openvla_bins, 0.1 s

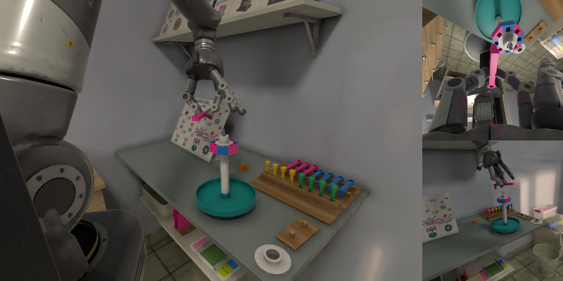R -20 -86 633, 0 100 -8, 92 -3 -38, 7, tips 0 -16 175, 30 105 172, 0 14 177, -30 98 176. Base. Camera 444, -4 -94 -33

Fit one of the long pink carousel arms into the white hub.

126 139 123 130 152 135 0 128 128 128 128 128 128 128 128 128 128 128 128 128 128 128
